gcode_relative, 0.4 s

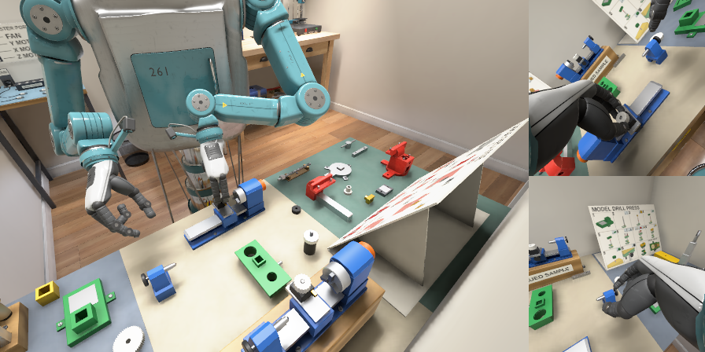R 439 -122 142, 32 56 -76, 87 -50 0, 20, tips 16 23 125, 15 72 125, 7 44 74. L 339 38 83, 0 0 -100, -99 -13 0, 17, tips 15 -31 124, 24 -64 125, 7 -62 125. Base. Camera 833 23 503, -77 21 -61, 29 96 -3

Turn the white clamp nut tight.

T1 G91 G1 X0.0 Y0.0 Z0.0 A0.0 B0.0 C0.0 S20.2
T2 G91 G1 X0.5 Y0.0 Z-0.9 A0.4 B-0.3 C-26.1 S1.7
